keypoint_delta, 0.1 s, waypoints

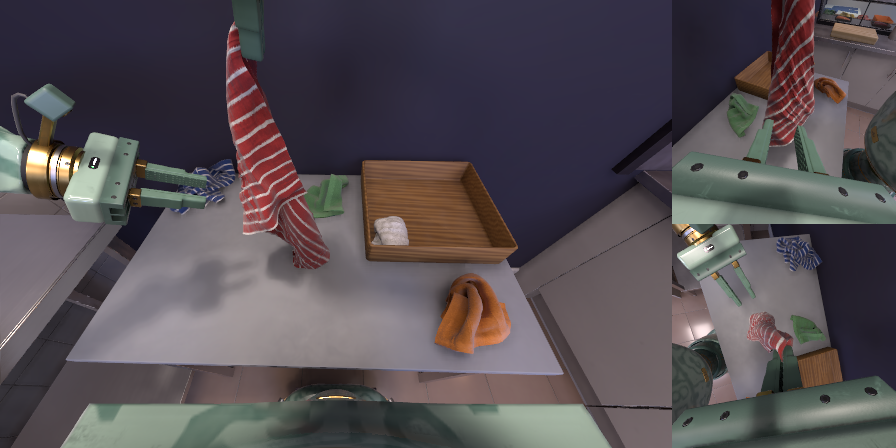R -84 65 285, -22 94 26, 4 -26 96, 2. L -213 240 251, 81 51 29, 25 14 -96, 30. Base. Head 0 52. Camera 1338, 0 79 62, 100 0 0

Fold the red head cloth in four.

R500500500499499504499501495 L501499500498502500498502500 B500500500 E501500
